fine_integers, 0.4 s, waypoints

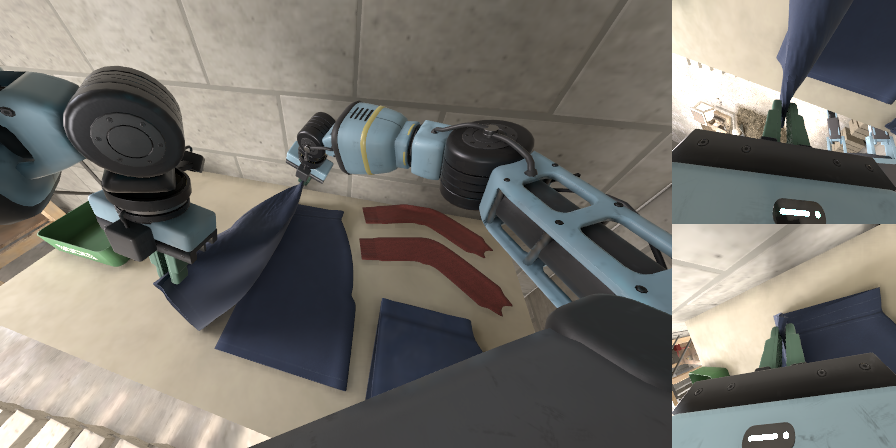R 752 -100 134, 51 13 -85, -51 -74 -43, 7. L 422 145 247, -1 31 -95, -53 -81 -26, 9. Base. Head -17 46. Camera 187 -24 521, 67 -21 -72, -30 -96 0
75233,-9984,13417,-25942,9265,-6541,739,42206,14531,24691,-27323,7771,1329,884,0,0,0,-3010,7982

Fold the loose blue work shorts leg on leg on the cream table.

74456,-11281,12494,-25476,9294,-6324,735,39101,9957,23401,-26996,7621,1176,543,0,-14,0,-3007,7982
